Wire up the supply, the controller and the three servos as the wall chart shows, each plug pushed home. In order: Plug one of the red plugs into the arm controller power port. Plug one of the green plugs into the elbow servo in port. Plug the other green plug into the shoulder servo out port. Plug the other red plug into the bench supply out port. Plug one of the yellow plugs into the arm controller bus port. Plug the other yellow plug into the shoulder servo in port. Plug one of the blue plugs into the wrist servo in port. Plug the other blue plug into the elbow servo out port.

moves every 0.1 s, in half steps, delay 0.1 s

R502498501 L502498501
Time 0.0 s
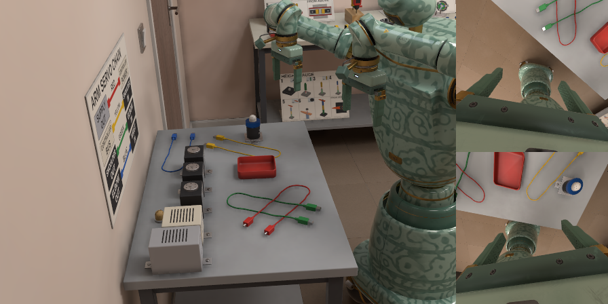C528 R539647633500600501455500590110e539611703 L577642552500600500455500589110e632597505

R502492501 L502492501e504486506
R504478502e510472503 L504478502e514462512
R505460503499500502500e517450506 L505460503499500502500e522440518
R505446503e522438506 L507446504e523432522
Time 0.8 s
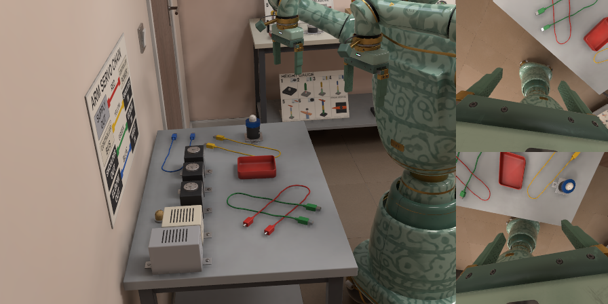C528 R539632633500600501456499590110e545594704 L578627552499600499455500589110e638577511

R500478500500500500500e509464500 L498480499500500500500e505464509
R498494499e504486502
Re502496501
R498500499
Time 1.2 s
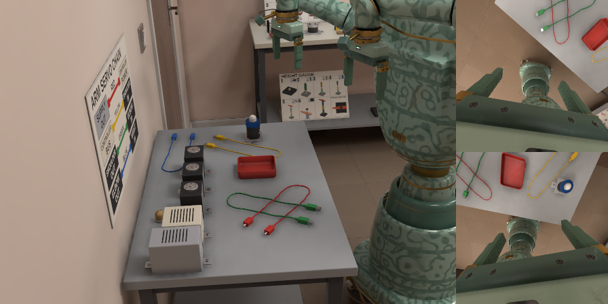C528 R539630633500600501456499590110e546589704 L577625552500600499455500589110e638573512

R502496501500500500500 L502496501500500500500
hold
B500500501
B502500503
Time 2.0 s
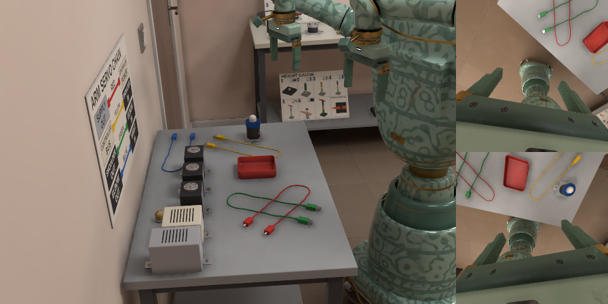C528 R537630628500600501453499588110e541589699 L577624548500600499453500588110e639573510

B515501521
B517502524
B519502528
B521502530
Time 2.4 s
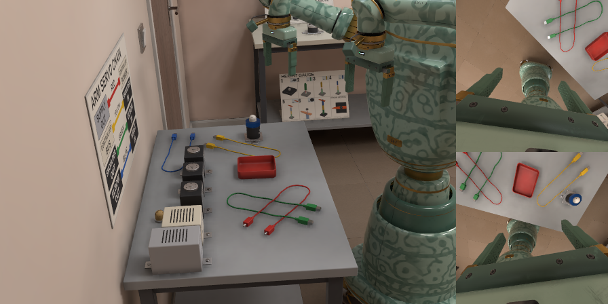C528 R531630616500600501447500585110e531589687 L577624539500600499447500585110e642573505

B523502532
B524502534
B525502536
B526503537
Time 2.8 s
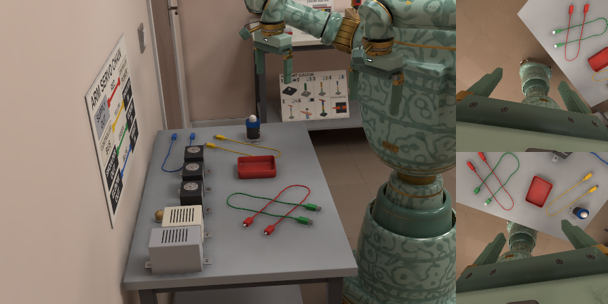C528 R525630598500600501439499579110e518589669 L579624526500600499439500579110e646573499

B527503538
B527503538
B526502538
B526502537
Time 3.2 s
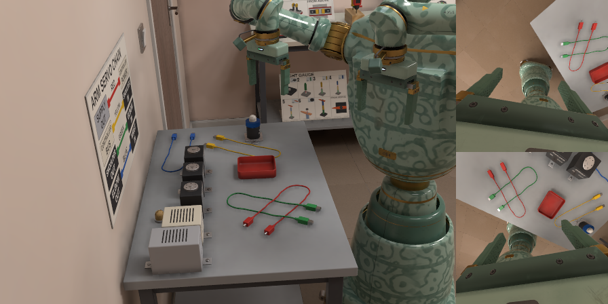C528 R520630577500600501430499572110e505589646 L582624511500600499430500572110e652573492

B526503536
B525503535
B523502534
B522502532
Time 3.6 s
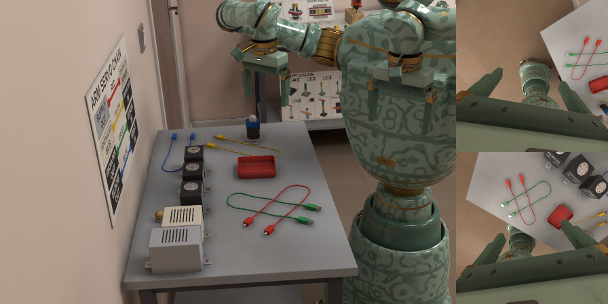C528 R518630559500600501424499565110e498589630 L585624499500600500424500565110e656573487

B521502529
B519502526
B517501524
B515501521
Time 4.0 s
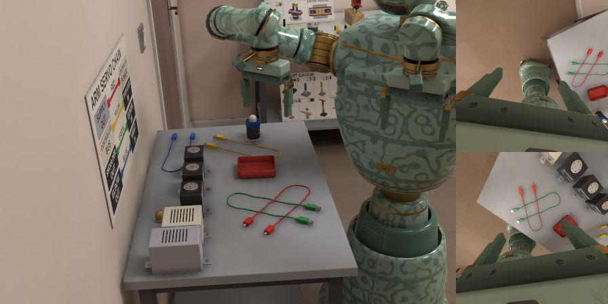C528 R518630542500600501418499558110e490589607 L590624488500600500418500558110e662573482

B512501517
B509501514
B507501510
B505500506
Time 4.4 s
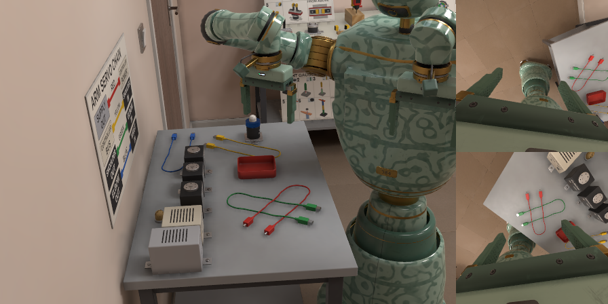C528 R518630534500600501416499554110e488589598 L593624483500600500416500554110e665573480

hold
hold
hold
hold
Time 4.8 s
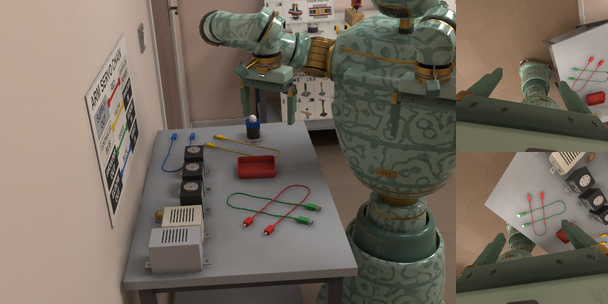C528 R518630533500600501416499554110e488589597 L593624483500600499416500554110e665573480

hold
R500500500
hold
hold
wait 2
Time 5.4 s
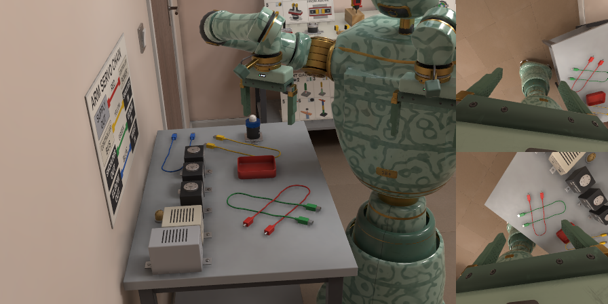C528 R518630533500600501416499554110e488589597 L593624483500600499416500554110e665573480

R504500500499502497500
R510502498498504495500
R517504497498508490500e499502502
R525506494498510486500e498502504
R532504494498514481500e497506501
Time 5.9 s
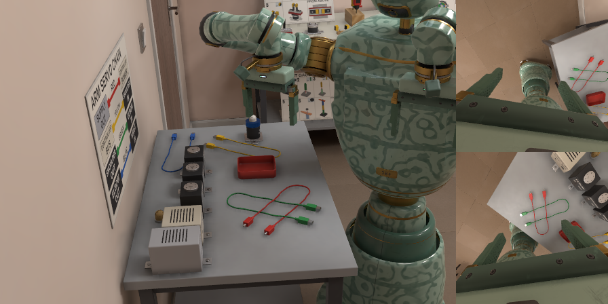C528 R520631532504600500418503557110e487590597 L593624483500600499416500554110e665573480

R539506493498518477500e495512502
R546504489498522472500e495512502
R554502486499526466500e494514504
R561496485502530461500e495514502
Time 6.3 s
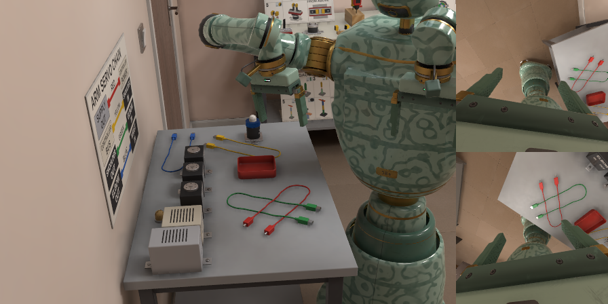C528 R528632530519598497427516566110e487591597 L593624483500600499416500554110e665572480

R568490484505536453500e494516504
R573480482508542448500e493518505
R575470479513548442500e493520505
R575460474520552436500e493520505
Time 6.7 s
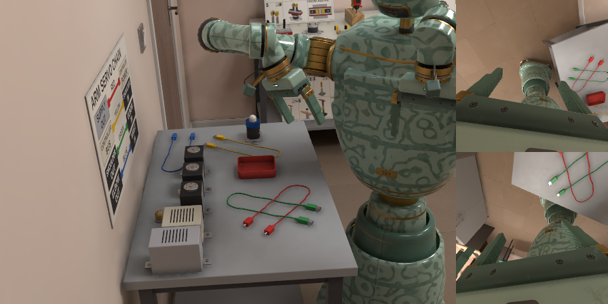C528 R544629526551585491460534585110e486595597 L593624483500600499416500554110e665572480

R570448470528556429500e494522504
R562436464535558424500e493526505
R548426457544560419500e491528505
R531418451554562413500e492526507
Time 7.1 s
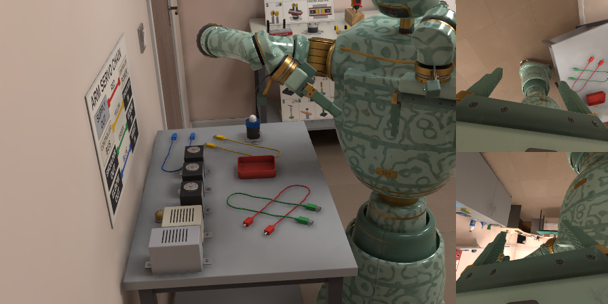C528 R556620520578559481506523597110e485598597 L593624482500600499416500554110e665572480

R513416442562564406500e492526512
R491420433571562401500
R467428426577560397500
R443444421582556393500
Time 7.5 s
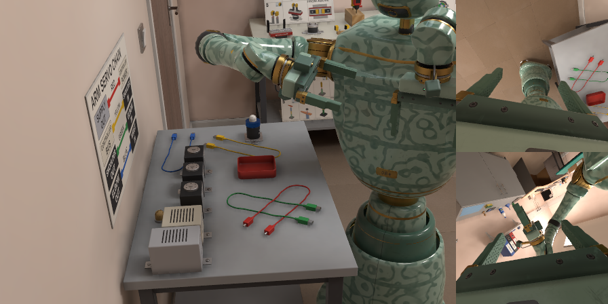C528 R559602506588512455545453576110e483604598 L593624483500600499416500554110e665572480

R422466419587554387500
R406494423590552384500
R397522429590552384500
R392552438589550381500
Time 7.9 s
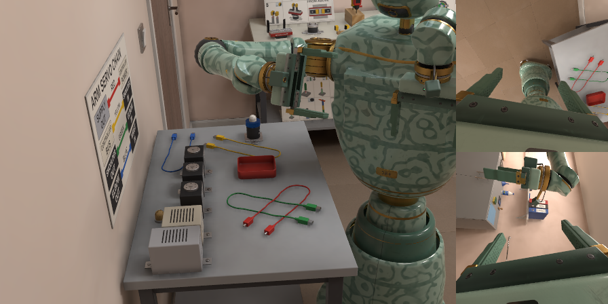C528 R543597490563489423499401513110e482609600 L593624483500600499416500554110e665573480

R394582452589550381500
R399610470588552385500
R407634490588556389500
R420648514586560397500
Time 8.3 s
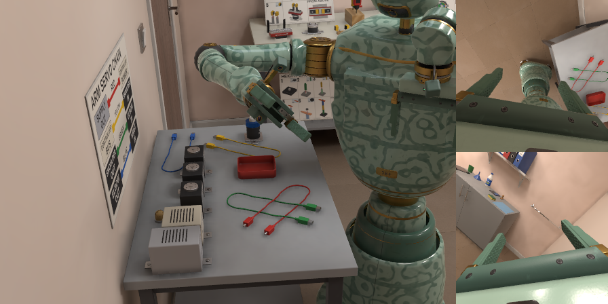C528 R521616481528509404423443472110e482615602 L593624483500600499416500554110e665573480

R436652535583560412500
R451650554579556430500
R464640569576552446500e499508506
R472624580571546459500e500510500
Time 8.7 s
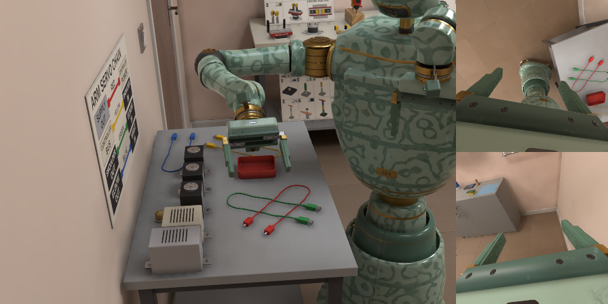C528 R510643487509548413400504492110e481617604 L593624483500600499416500554110e665573480

R480606586568540471500e500508500
R485592590563534480500e500506500
R487574590558528486500e500506500
R491562587554524491500e500506496
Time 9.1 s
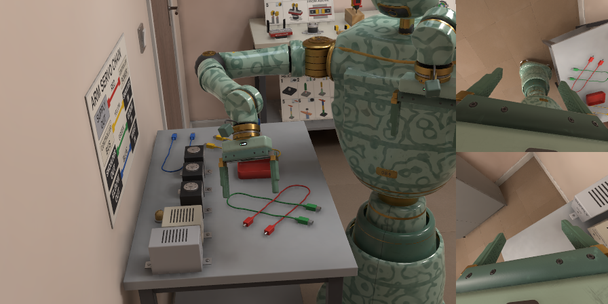C528 R505668506502585447408522532110e481620605 L593624483500600499416500554110e665573480

R492546581547518494500e500504500
R492536574542514496500e501504498
R493528568538512499500e500502500
R495522560533510501500e500502496
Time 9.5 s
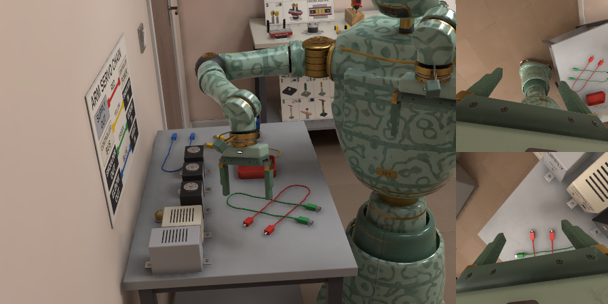C528 R503677521501596473414514548110e481621605 L593624482500600499416500554110e665572480

R498516550529506501500e499502497
R497512543522504500500e501502498
R497506534518504500500e501502498
R498504526513502500500
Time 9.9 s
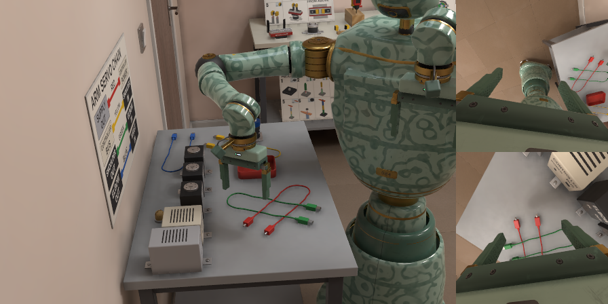C528 R502680531500600493416504555110e481621605 L593624482500600500416500554110e665573480

R499502515509500500500
R499500506
hold
hold
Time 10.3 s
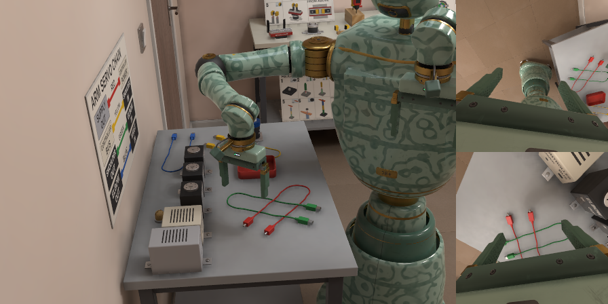C528 R502681535500600500417500556110e481621605 L593624482500600499416500554110e665573480

hold
R500502500500502500460
R500518500500502500460
R502540501499500502460
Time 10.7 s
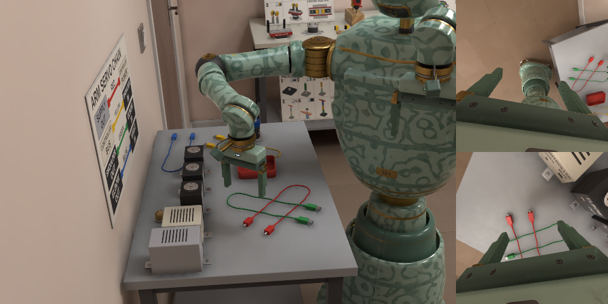C528 R502683535500600500417500556070e481622605 L593624483500600499416500554110e665572480

R502562501499500502460
R502570501500502500500
R502564501
R504548500
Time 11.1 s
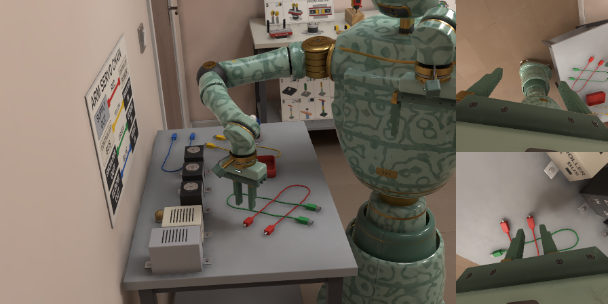C528 R502696535500600500418500557030e482628604 L593624483500600499416500554110e665573480

R504526500499500502500
R502508501
hold
hold
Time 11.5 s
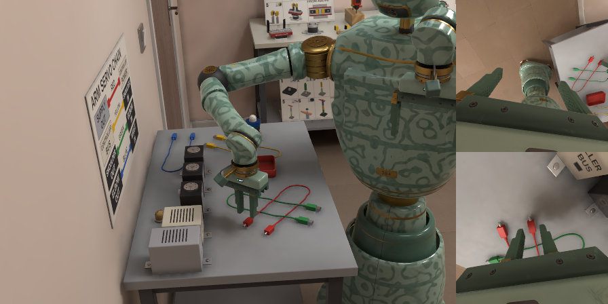C528 R502700535499600500418500557030e482630603 L593624483500600499416500554110e665572480

R503514504500504500500
R506530505500506500500
R505538504
R503532504
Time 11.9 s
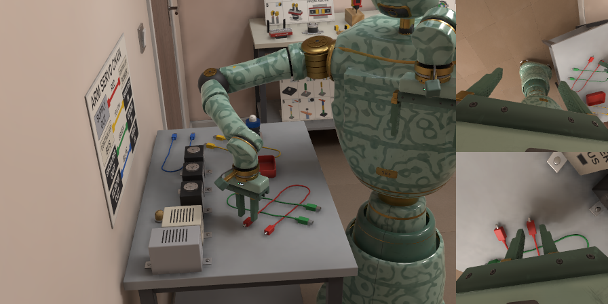C528 R503705535500600500419500559030e483632603 L593624483500600499416500554110e665573480

R501520503
hold
hold
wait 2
R502500501500502500470
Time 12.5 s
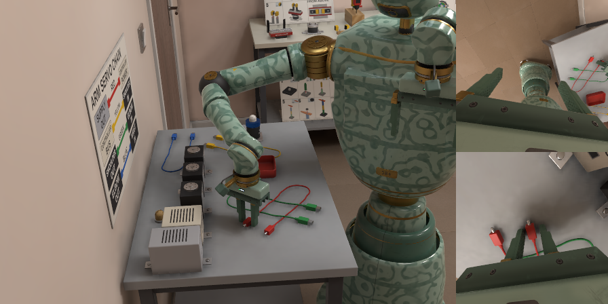C528 R503707535500600500419500559030e483634603 L593624483500600499416500554110e665572480

hold
R500498500500500500500
R500498500
hold
hold
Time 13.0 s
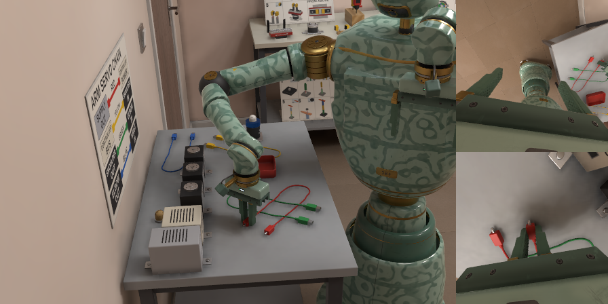C528 R503707535500600500420500559015e483634603 L593624483500600499416500554110e665573480

R502496501
R500476500
R496456498500506500500
R488446488500528500500
R480450477500552500500
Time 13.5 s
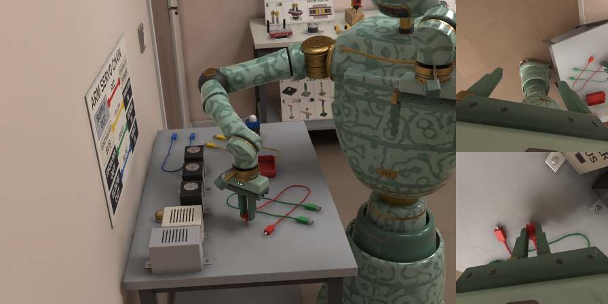C528 R503701535500600500422500563015e483632603 L593624483500600499416500554110e665573480

R469466467500564500500
R463484462500566500500
R462496459498568499500
R460502458497566501500
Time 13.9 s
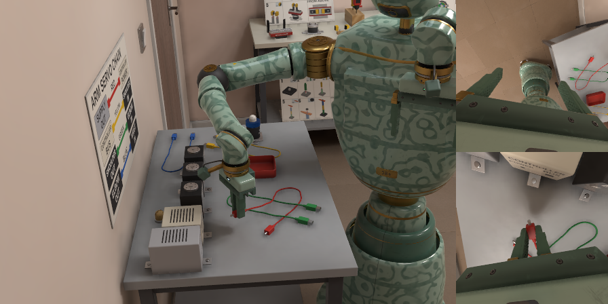C528 R495696527500600501463500593015e483627597 L593624483500600499416500554110e665572480

R456514458499558502500
R451524463499548502500
R453528477497528501500
R458522490497510501500
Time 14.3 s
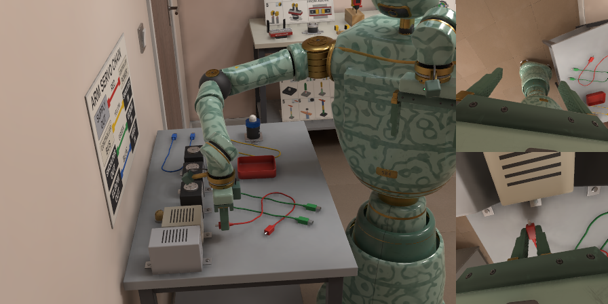C528 R485700519500600500497500600015e484629590 L593624482500600499416500554110e665572480

R475512501
R490502502
hold
hold
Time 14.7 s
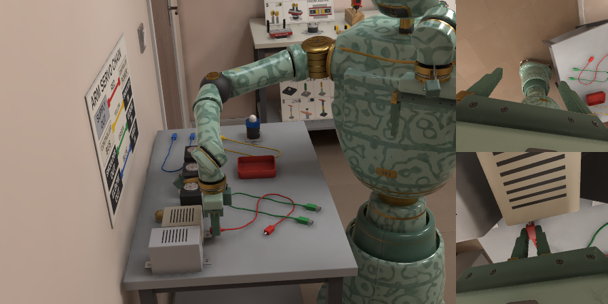C528 R482702519500600500498500600015e484630590 L593624483500600499416500554110e665572480

hold
R496500500500500504500
R492502498501500507500
R490502497
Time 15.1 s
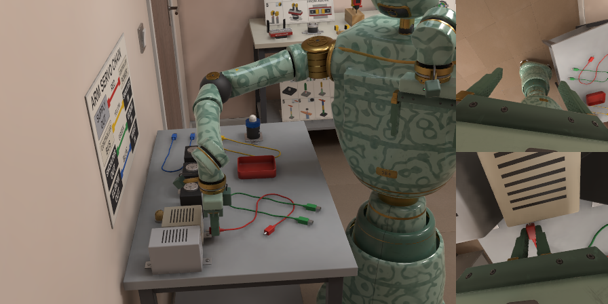C528 R481702519497600500498500600015e485630590 L593624483500600499416500554110e665573480

R489500499
R488498501
R490498502
R488498501
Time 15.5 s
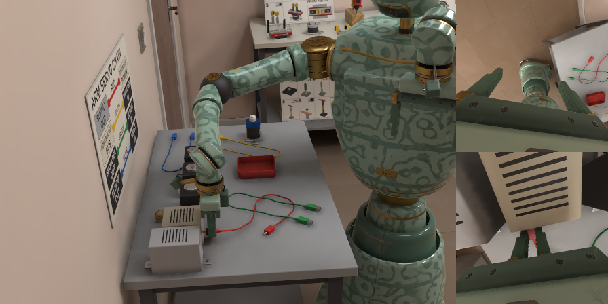C528 R479702519497600500498500600015e485630589 L593624483500600499416500554110e665573480

R487498500
R484498501
R480498499
R478498500
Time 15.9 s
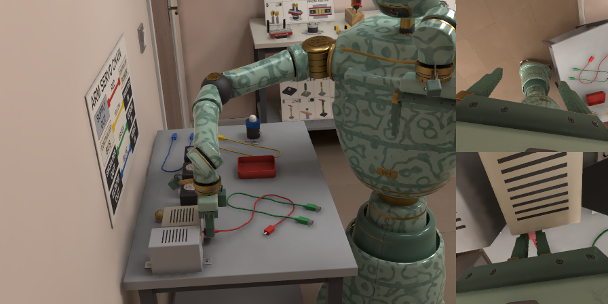C528 R478702519498600500498500600015e485631589 L593624483500600499416500554110e665572480

R475498501
R478498500
R473498500499500506500
R467498499
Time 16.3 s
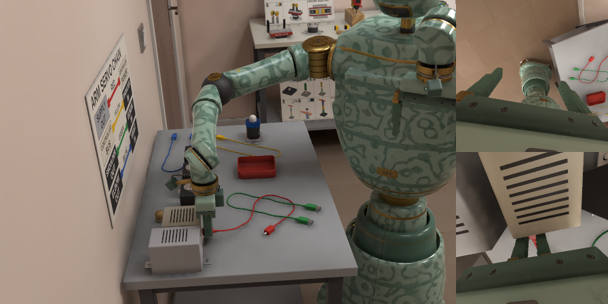C528 R477702519500600501497499600015e485631589 L593624483500600499416500554110e665572480

R497502501500500500500
hold
hold
hold
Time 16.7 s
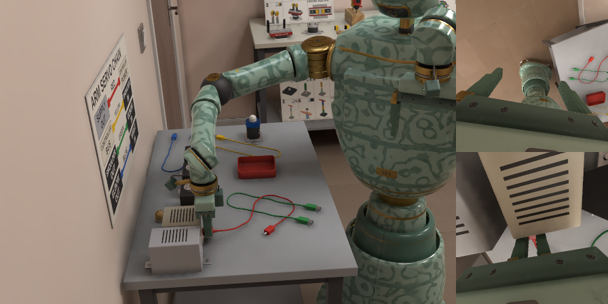C528 R477702519501600501497499600015e485631589 L592624483500600499416500554110e665573480

hold
hold
R497502501
R500502500
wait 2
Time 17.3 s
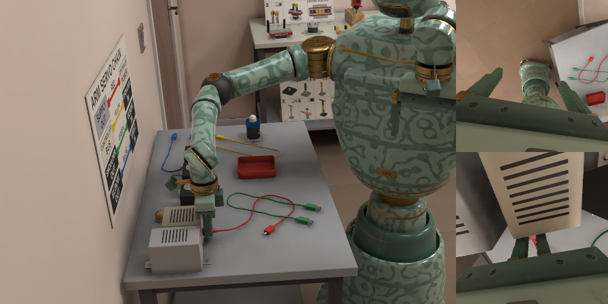C528 R477702519500600501497499600015e485631589 L593624483500600499416500554110e665573480

R500502500500500500515
hold
hold
hold
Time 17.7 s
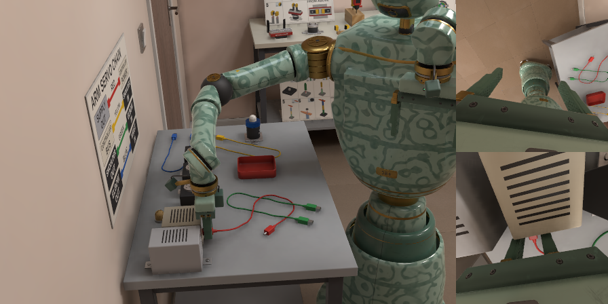C528 R477702518500600501497499600030e485631589 L593624482500600499416500554110e665573480

R507486504
R518464504
R537454507500484500500
R558464513498454499500
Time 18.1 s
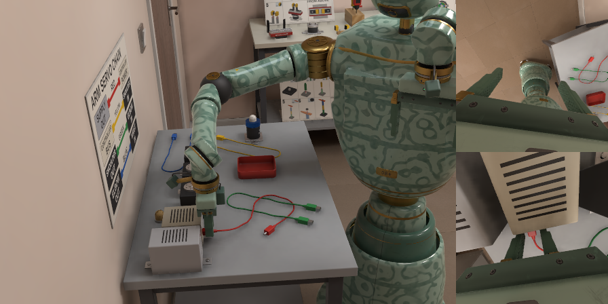C528 R479698519500600500496499600030e484628591 L593624483500600499416500554110e665572480

R570480516498430499500
R568490516499422497500
R562496515499422497500
R557498515499422497500
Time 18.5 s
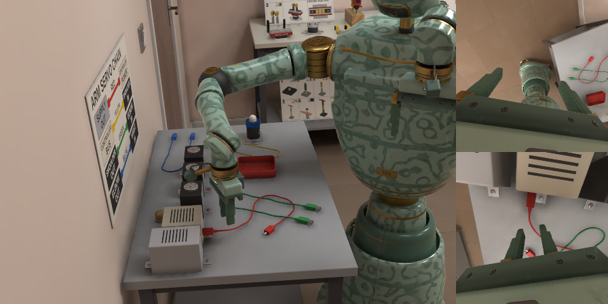C528 R493694522501600499450501586030e483628594 L593624483500600500416500554110e665573480

R554498513499422497500
R552498512500422500500
R552500512500422500500
R552498512501422498500
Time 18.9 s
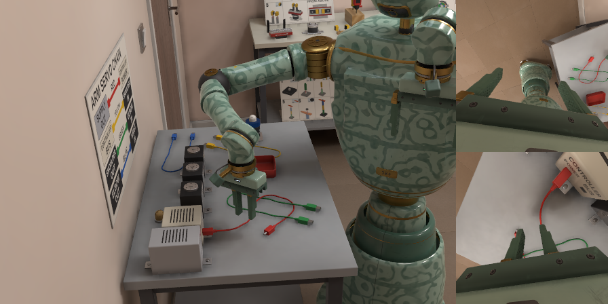C528 R503693524502600499414502552030e483630595 L593624483500600499416500554110e665573480

R550498511499422497500
R550498511498424499500
R552498512500424500500
R552498512500424500500
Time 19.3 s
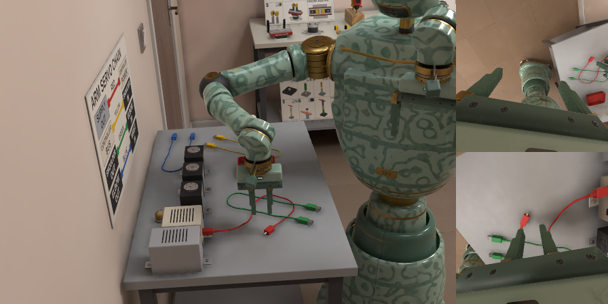C528 R514693527503600499400503497030e484632594 L593624483500600499416500554110e665573480

R554500513500422500500
R556500514498422499500
R562502515498422499500
R565504517500422500500
